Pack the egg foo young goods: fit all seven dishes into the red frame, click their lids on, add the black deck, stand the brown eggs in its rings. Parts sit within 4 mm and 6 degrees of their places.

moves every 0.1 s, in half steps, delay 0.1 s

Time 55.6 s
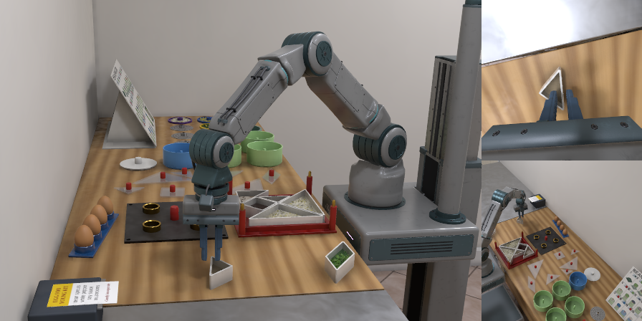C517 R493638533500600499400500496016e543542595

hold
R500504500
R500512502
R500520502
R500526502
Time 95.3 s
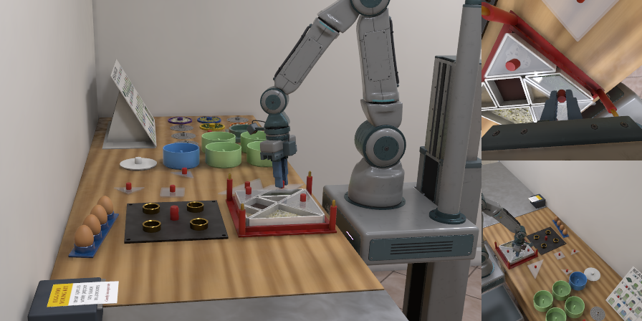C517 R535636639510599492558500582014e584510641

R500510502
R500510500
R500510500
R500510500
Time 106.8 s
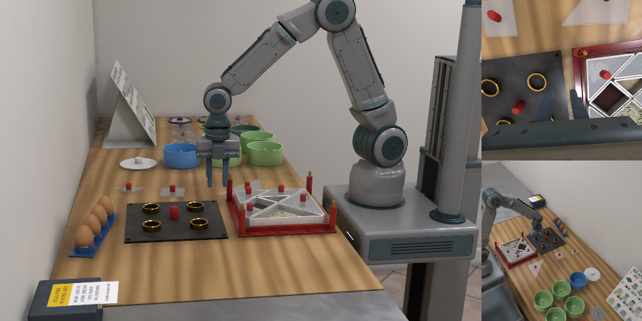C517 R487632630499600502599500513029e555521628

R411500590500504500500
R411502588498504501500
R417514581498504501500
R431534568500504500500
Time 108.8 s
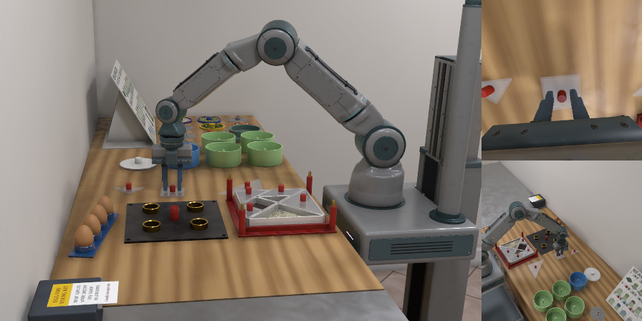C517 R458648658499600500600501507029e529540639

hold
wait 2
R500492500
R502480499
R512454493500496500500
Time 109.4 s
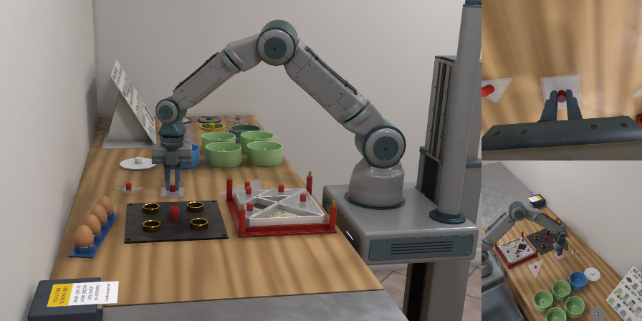C517 R458646658499600500600501508014e530539638

R526430484500490500500
R553418465500478500500
R578418449500468498500
R595432436500462498500
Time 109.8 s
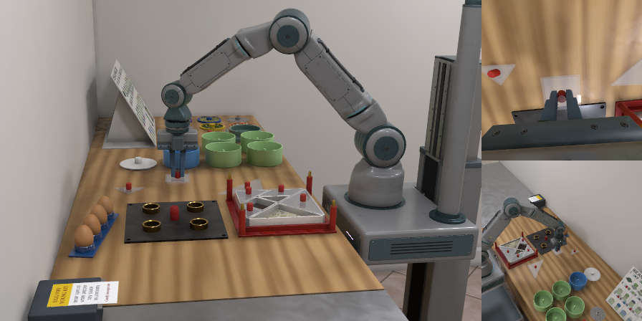C517 R466632653499600500598501520014e544526636

R604452432500458498500
R607476431500456498500
R607492429500456498500
R607500429498456500500
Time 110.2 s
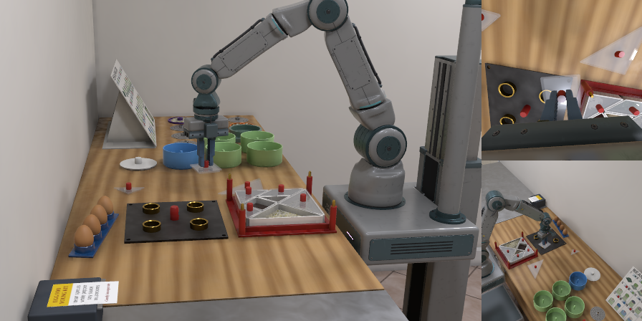C517 R489623638499600500587501549014e565515634

R607504431498456500500
R602512434500458498500
R592524442500462498500
R568544456500472500500
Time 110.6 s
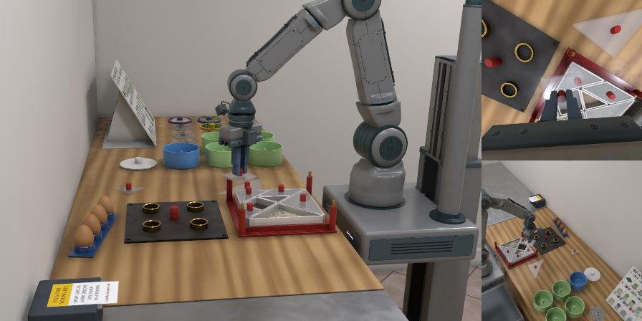C517 R511625623499600500567501574014e580511635

R541554473500482500500
R520546486
R507528497
R502512500498500500500
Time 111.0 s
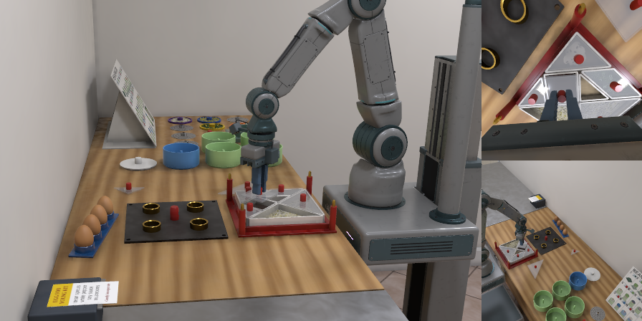C517 R519635618499600500558500582014e577512633

hold
hold
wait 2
R500502500
R500504500
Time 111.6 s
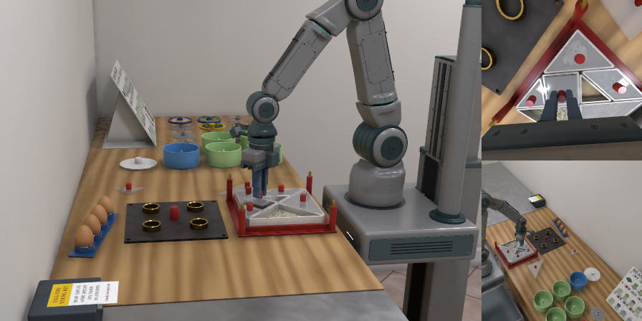C517 R519636618499600499558501582014e577512633

R500508500
R500510500
R500510500
R500510500
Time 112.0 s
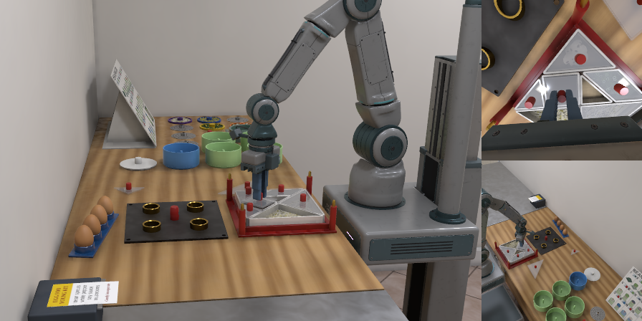C517 R519638618499600499558501582014e575512632

R500512500
R500512500
R500514500
R500518500
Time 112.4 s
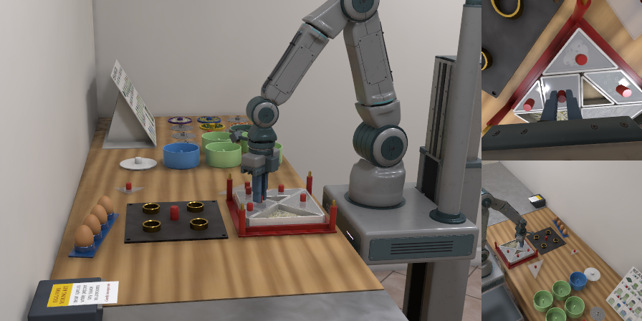C517 R519639618499600500558501582014e574512632

R500500500
hold
hold
hold
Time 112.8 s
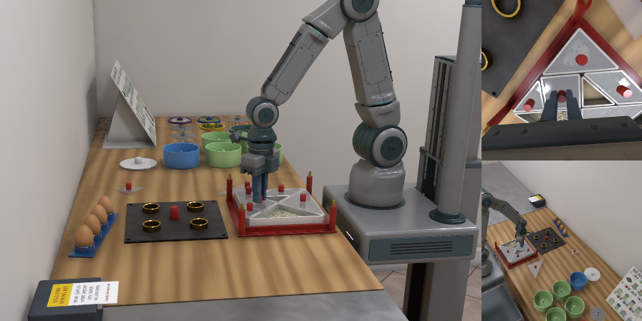C517 R519639618499600499558501582014e574513632

hold
hold
R500500500500500500514
hold
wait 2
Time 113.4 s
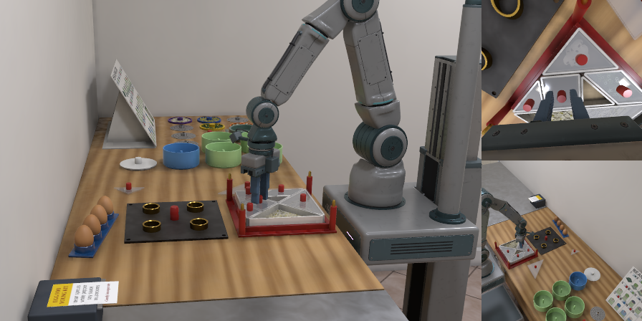C517 R519639618499600499558501582028e574512632

R500498500
R500488500
R498476501
R493468504
R481468510
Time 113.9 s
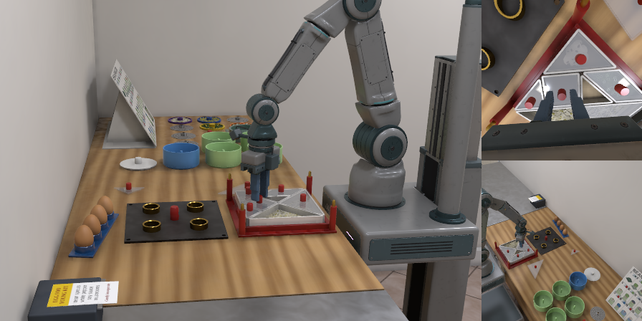C517 R519635618499600499558501582028e577512633

R456480520
R426494534
R403500545500502500500
R392500550
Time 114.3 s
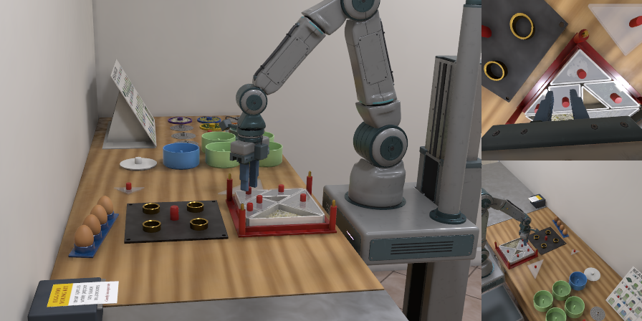C517 R507632623499600499558501582028e569514633

R387500553500502500500
R385502553500502500500
R385502553502502500500
R387500551502504500500
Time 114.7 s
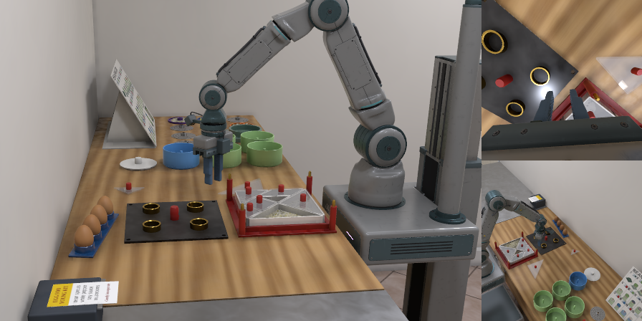C517 R482632635500600499559501581028e551522635

R387500551
R385500553500502502500
R385500553500502502500
R387500553
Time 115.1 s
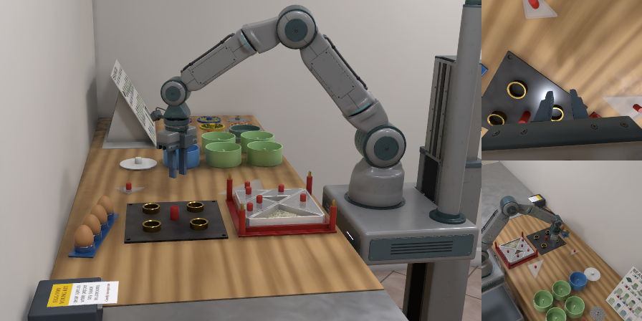C517 R457632647500600500561500579028e533535639

R387502553500502502500
R390508550
R408526540501502502500
R431544529
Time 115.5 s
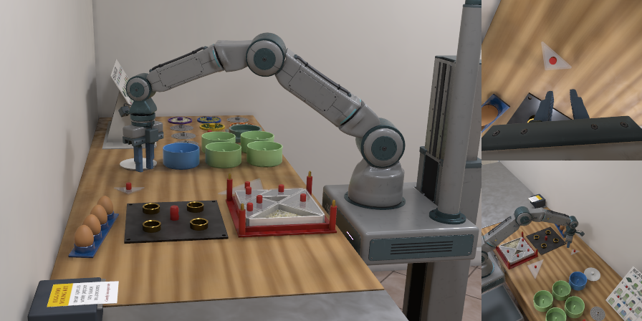C517 R433633658500600500562500579028e516557645

R459542517
R482532508
R496516501
hold
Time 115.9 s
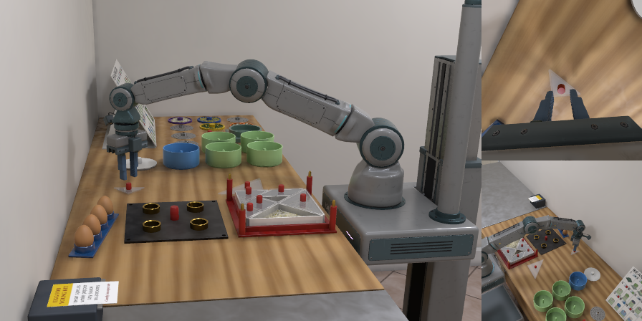C517 R426641661499600500562500578028e512567647

hold
hold
hold
R500506500
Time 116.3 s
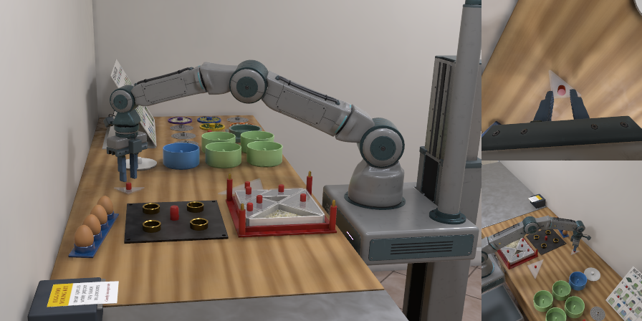C517 R426641661499600500562500578028e512567647

R500514500
R500524500
R500526498
R500522498
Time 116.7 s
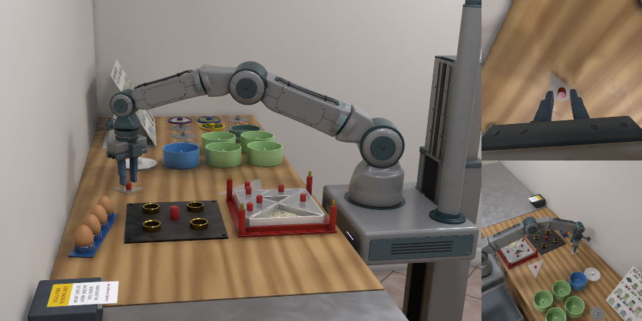C517 R426646661499600500562500578028e511568647

R500514500
R500508500498502500500
R500502500498502500472
R500500500500500500500
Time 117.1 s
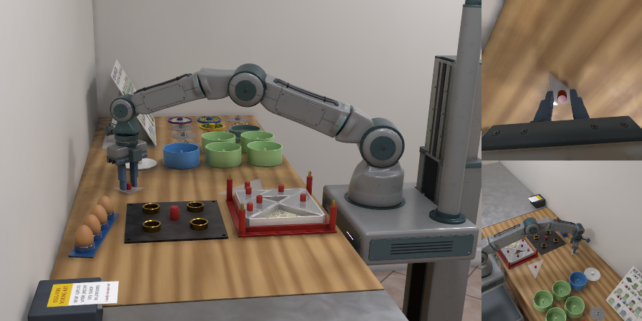C517 R426648661499600499563501578014e511569648

hold
hold
R500498502
R500492500
R502482499
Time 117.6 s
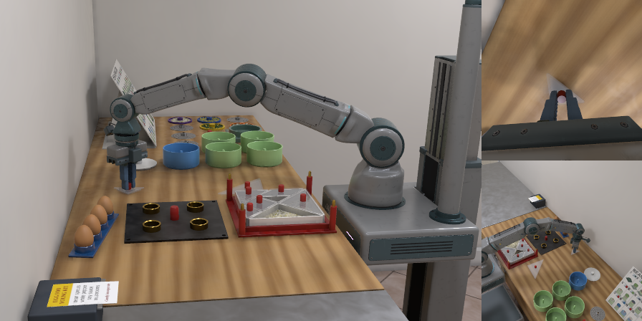C517 R426647661499600500563501578014e511569647

R511460496
R526440494
R553424484500498500500
R580420474
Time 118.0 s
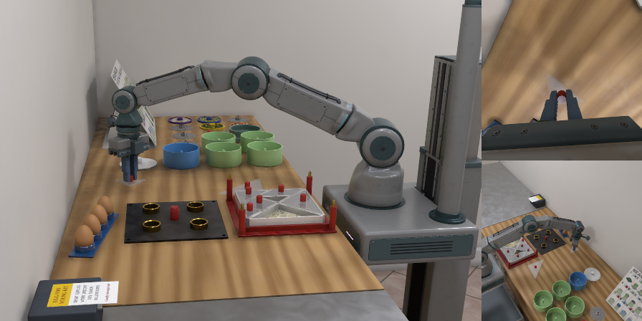C517 R430638660499600500562501578014e517556646

R602428467
R613444465500498498500
R617466464
R617486464
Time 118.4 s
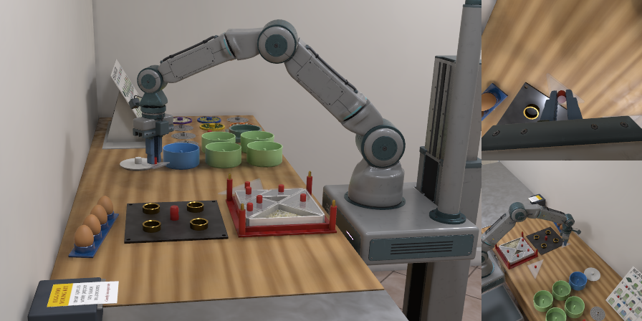C517 R452624653498600500561501579014e537532640

R617496466500498498500
R617500464
R617500464499498498500
R615500464
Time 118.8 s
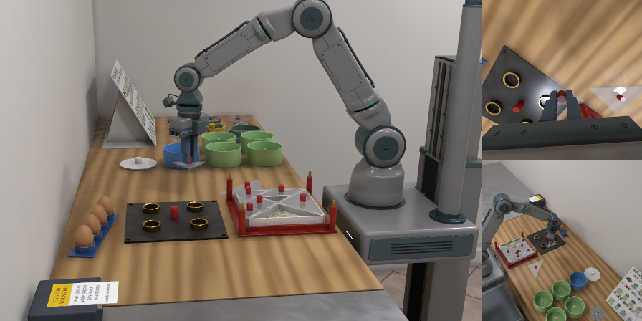C517 R478623645499600500560501580014e556519637

R615500464500498500500
R615500464500498500500
R617498464500498498500
R615500466500498498500
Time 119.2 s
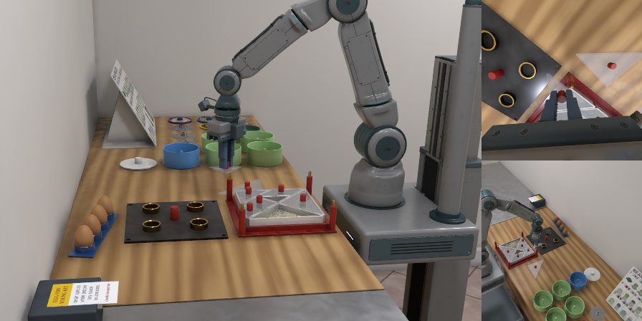C517 R503623637498600500559501581014e577511638

R609508466500498498500
R600518468
R573540476499498498500
R547556484
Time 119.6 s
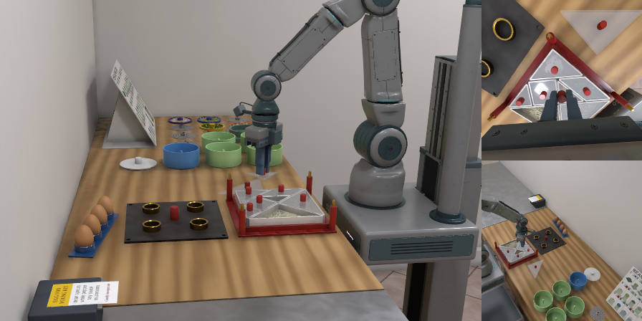C517 R526626630499600500558500582014e591509639

R522550493
R509532498
R502514500
hold
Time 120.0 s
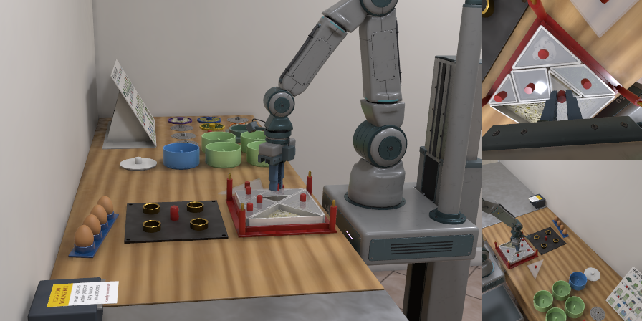C517 R530635628500600500557501582014e586510638

hold
hold
R500502500
R500504500
R500506500
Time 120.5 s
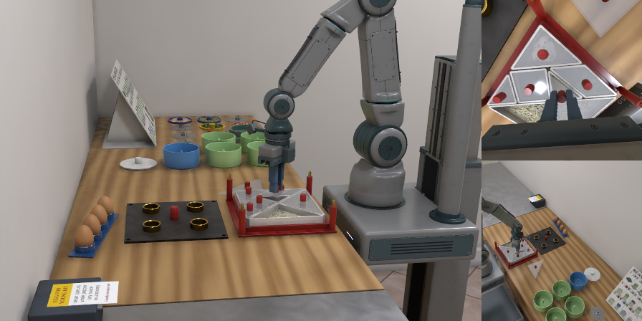C517 R530636628500600500557501582014e586510638

R500508500
R500510500
R500510500
R500510502
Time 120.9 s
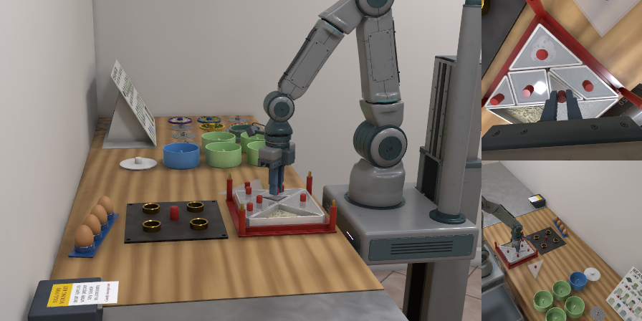C517 R530638628500600500557501582014e584510637

R500510502
R500510500
R500510500
R500514500
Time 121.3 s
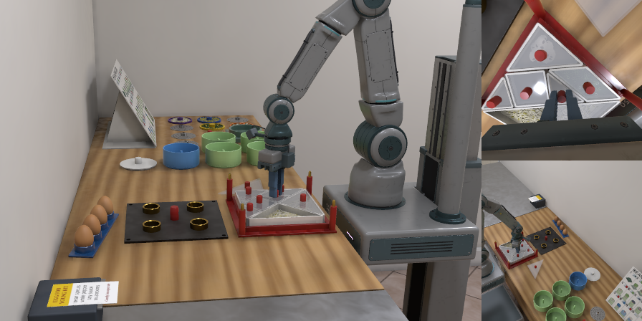C517 R530639628499600500557501582014e582510637

R500520500
R498500500
R500500500
hold
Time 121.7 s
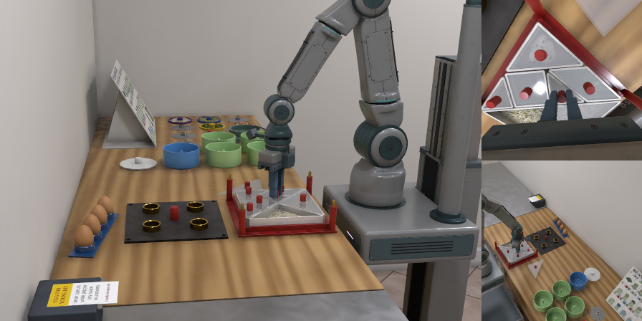C517 R530639628499600500557501582014e582510637

hold
hold
hold
R500500500500500500514
hold
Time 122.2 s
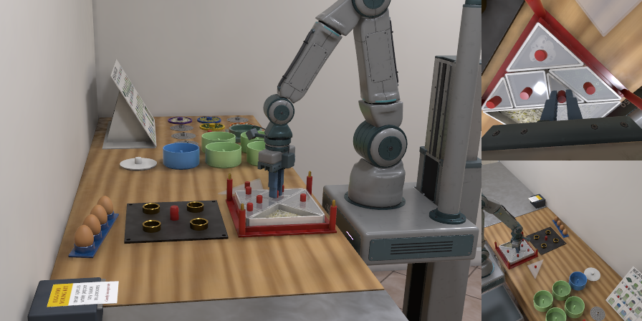C517 R530639628499600500557501582014e583510637

hold
hold
hold
R500492500
R500482500
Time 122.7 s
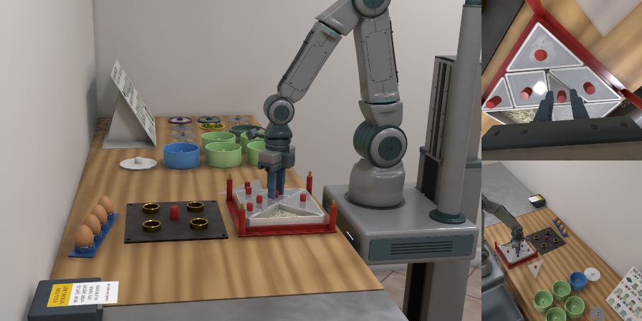C517 R530639628500600500557501582028e583510637

R499470504
R495464511
R486472532500502500500
R472488557500504500500
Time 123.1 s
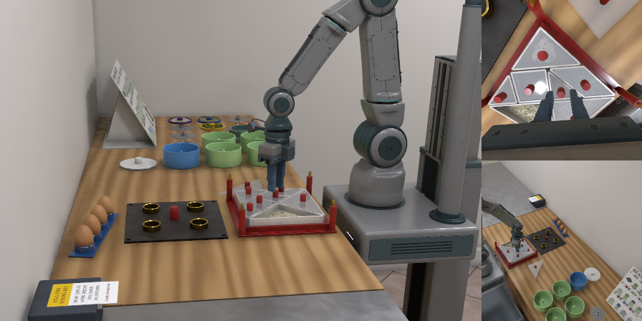C517 R529633630499600500557501582028e589509639

R460498581500506500500
R454500598500506500500
R452502608502506500500
R452506608502508500500
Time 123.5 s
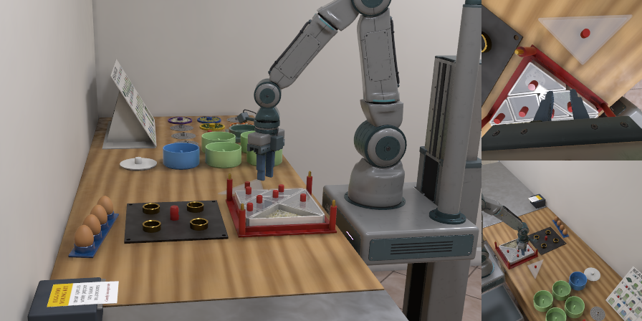C517 R521632649499600499561501579028e580511641

R457522595
R466540576500504500500
R476544548
R489534522502502500500
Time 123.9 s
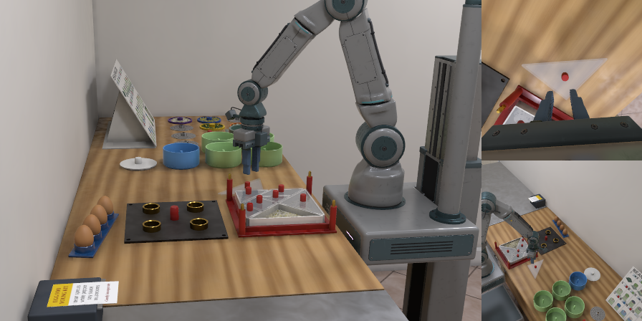C517 R512638668500600499564501577028e566515645

R498518508
R500506502
R500502500
hold
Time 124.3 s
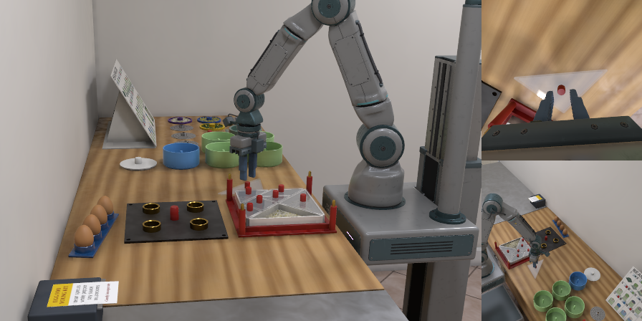C517 R511641670499600500564500576028e563516645

hold
R500504500
R500512500
R500522498
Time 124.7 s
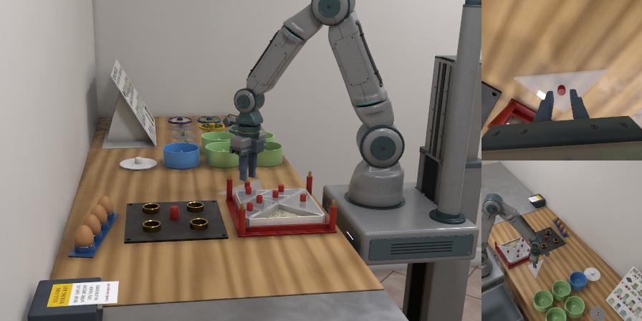C517 R511642670499600500564500577028e562516646

R500526498
R498522500500500502500
R500516500
R500508500
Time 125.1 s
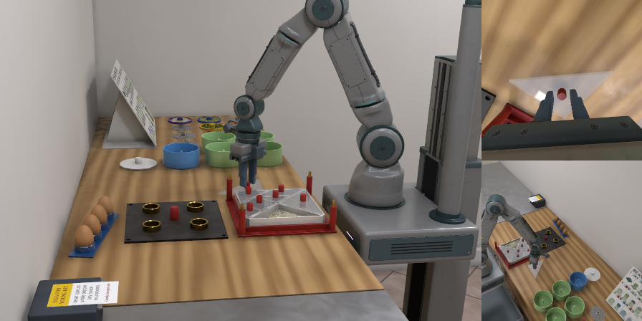C517 R511647669499600500564501577028e559518646

R500502500500500500472
hold
R500500500
hold
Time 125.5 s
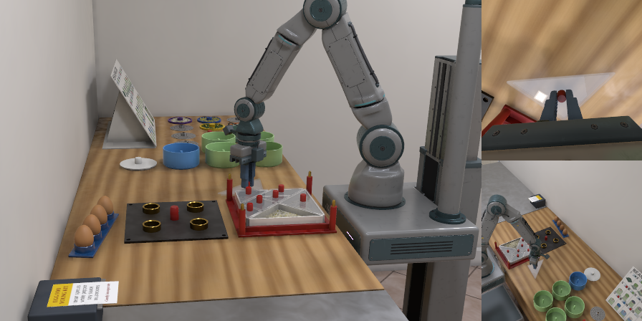C517 R511648669499600500564500577015e558518647

hold
R500494500
R500482500
R500458500
R500432500
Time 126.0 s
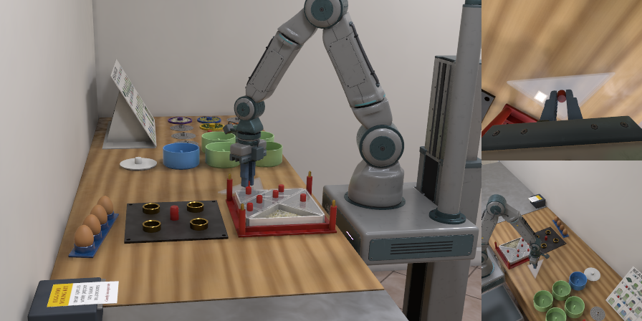C517 R511645669499600500564501576015e562516646

R500416500
R500414498500498500500
R503432488500488500500
R510456476500474498500
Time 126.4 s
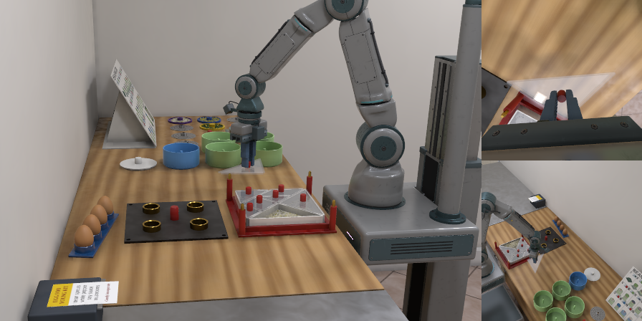C517 R511627669498600500563501578015e576512644

R514476458500456498500
R520492443500440500500
R523500436500430500500
R524500432500428500500
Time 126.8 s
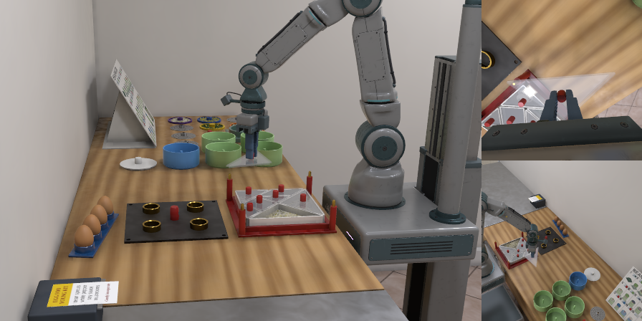C517 R515623659499600500530500595015e584510642

R524500432498428500500
R525500430498426500500
R522498431500426500500
R522498431500428500500
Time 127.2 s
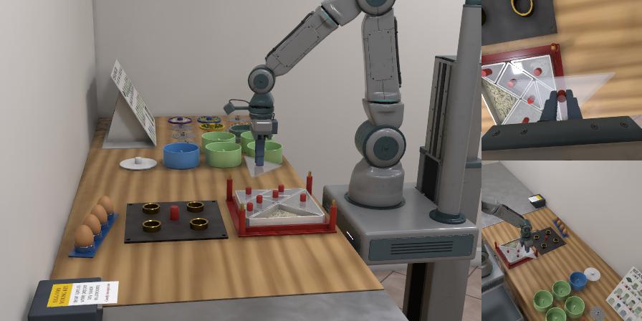C517 R520623644499600500475500597015e590509641

R524500432500428498500
R524500432500428498500
R524500432500428500500
R524500432498426500500
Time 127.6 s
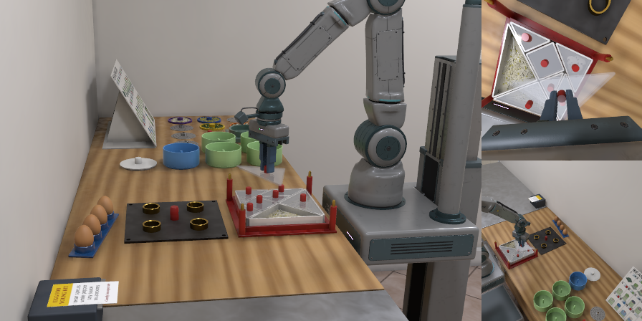C517 R525623628499600500428499569015e594509640

R524500432498426500500
R522500431500428500500
R522504433500430500500
R521510437498434500500
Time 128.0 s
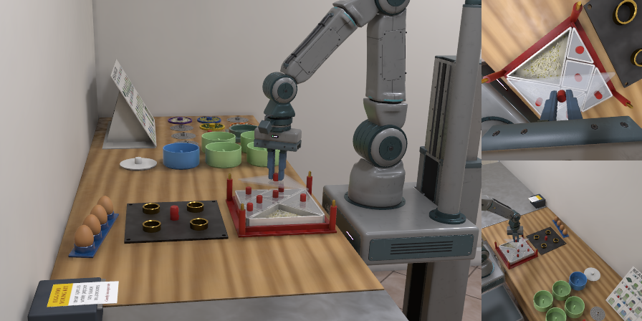C517 R531623613499600500402499520015e594509638

R518530449498446500500
R515554464500462500500
R507556481500480500500
R501538494
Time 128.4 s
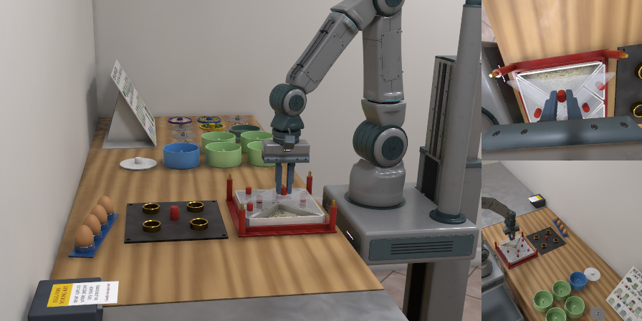C517 R534632603499600500401500484015e586510634

R502518500
R501506502500500500500
hold
hold
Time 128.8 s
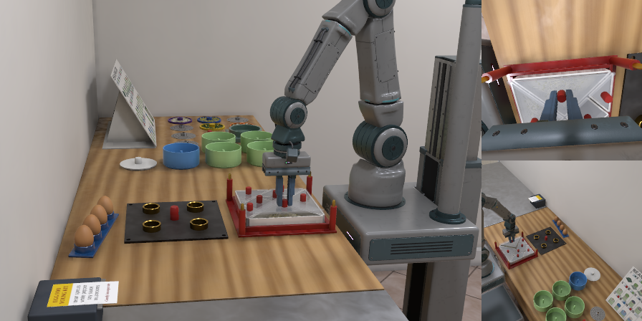C517 R535636603499600500401499483015e584510633

hold
R498502500
R498504501
R500506502
R500508502
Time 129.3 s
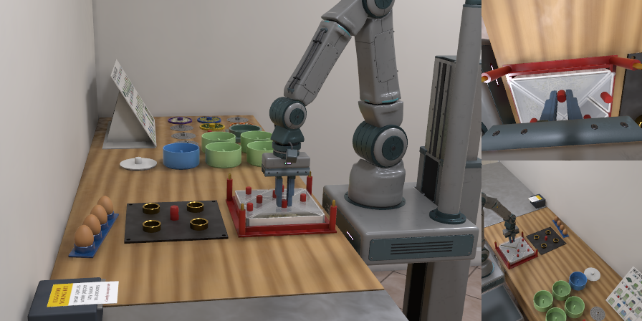C517 R534636603499600500401499483015e583510632

R500508500
R500508500
R500510500
R500510500
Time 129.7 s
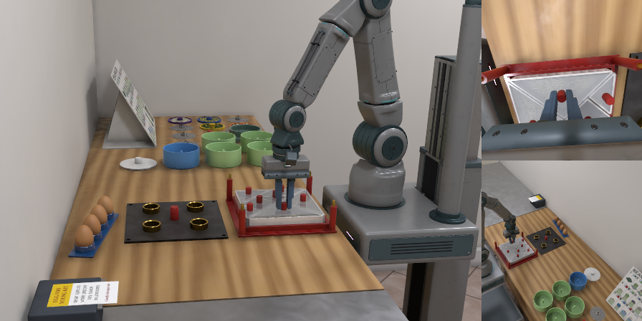C517 R534638603499600500401499483015e581511632

R500508500
R500512500
R500516500
R500500500
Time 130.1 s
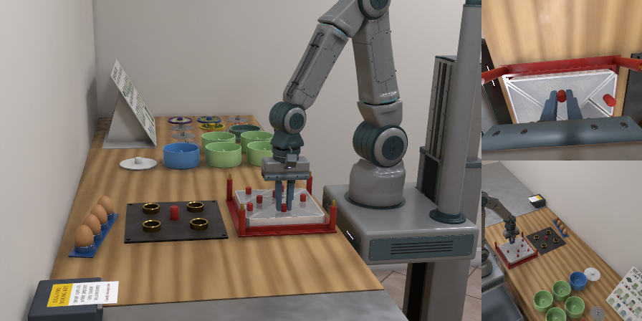C517 R534639603499600500401499483015e581511631

hold
hold
hold
hold
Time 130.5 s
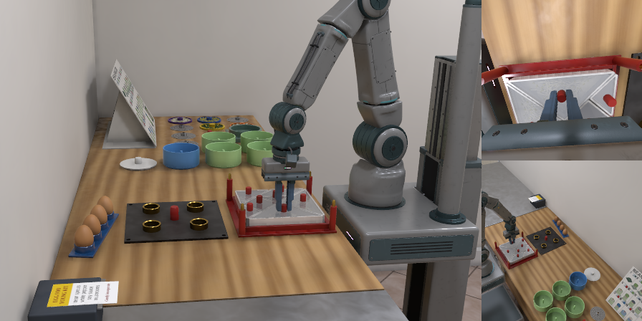C517 R534639603499600500401499483015e581511631

hold
R500498500500500500513
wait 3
R500498500
R500488500
